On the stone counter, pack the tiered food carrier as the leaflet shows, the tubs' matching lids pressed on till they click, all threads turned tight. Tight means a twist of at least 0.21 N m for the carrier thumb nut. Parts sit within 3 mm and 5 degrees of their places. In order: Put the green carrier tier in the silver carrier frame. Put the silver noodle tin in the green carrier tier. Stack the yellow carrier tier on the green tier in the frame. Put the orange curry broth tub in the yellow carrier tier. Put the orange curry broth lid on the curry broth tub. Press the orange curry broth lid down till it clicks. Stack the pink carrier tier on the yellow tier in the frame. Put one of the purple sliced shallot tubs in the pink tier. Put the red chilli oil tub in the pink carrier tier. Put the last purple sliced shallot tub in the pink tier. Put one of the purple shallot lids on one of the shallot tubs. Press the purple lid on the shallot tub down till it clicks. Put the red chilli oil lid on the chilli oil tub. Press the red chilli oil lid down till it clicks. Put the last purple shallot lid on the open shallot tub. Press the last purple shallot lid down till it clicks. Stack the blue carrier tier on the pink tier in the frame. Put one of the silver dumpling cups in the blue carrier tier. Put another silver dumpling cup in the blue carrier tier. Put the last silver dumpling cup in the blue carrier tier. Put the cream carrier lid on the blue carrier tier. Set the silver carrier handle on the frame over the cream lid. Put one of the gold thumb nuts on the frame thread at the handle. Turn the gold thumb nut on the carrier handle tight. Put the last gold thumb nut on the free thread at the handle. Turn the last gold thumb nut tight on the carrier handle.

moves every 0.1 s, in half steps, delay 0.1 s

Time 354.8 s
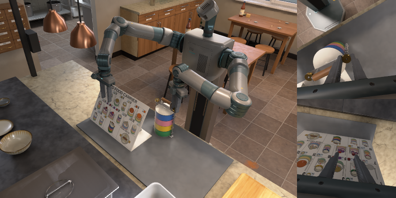C536 R445717538500600500428500569049e460628620 L550718517500600500535500406028e614663462

L504500501500642500500
L504500501500618500500
L502500500500584500510
L502500500500548500505
hold
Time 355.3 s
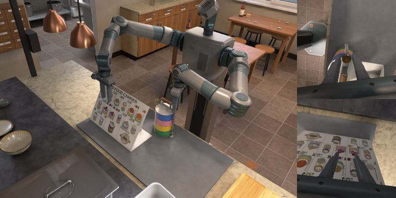C536 R445718538500600500428500569049e460627620 L550719517500600500453500412038e614663462

L502498500500508500500
hold
hold
hold
L502498502500454500500
L502498502500408500500
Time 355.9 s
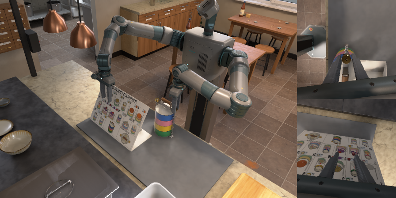C536 R445718538500600500428500569049e460627620 L550719517500600500448500415033e614663462

L502498502498370500500
L502498502498358500500
L502498502498354500500
L502498502500354500500e500494500
L504498501500354500500
